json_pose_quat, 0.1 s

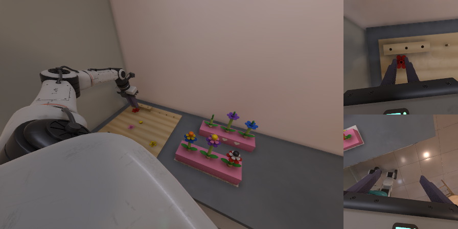R 365 -246 339, 0 0 -100, 0 -100 0, 128. L 359 774 58, 24 13 -96, 50 -87 0, 25. Base. Head 51 40. Camera 123 66 551, 48 60 -64, 78 -63 0
{"right": {"position": [0.365, -0.246, 0.339], "rotation": [0.000, -1.000, 0.001, 0.000], "gripper": 0.128}, "left": {"position": [0.359, 0.774, 0.058], "rotation": [0.035, -0.957, -0.255, -0.134], "gripper": 0.025}, "base": [0.000, 0.000, 0.000], "head": [0.891, 0.693]}

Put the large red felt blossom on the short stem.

{"right": {"position": [0.366, -0.246, 0.339]}, "left": {"position": [0.360, 0.774, 0.041], "rotation": [0.038, -0.957, -0.254, -0.134]}}
